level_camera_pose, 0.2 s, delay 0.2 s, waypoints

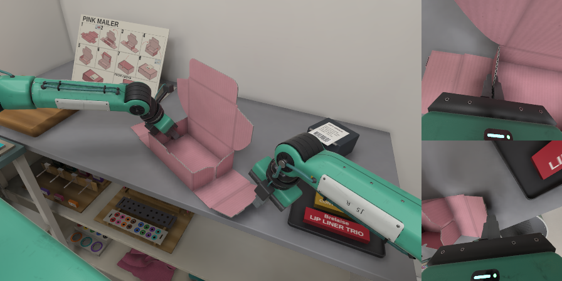R 143 533 447, -20 95 23, 61 30 -73, 0. L -98 553 740, 41 84 35, 65 0 -76, 2. Base. Camera 1423, 3 61 79, 100 -4 0
R536633362480595523561530427000 L476638435541584535565500424002 B500500500

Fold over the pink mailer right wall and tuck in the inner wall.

R530633369489598513563518425000 L476640435541584536565501424000
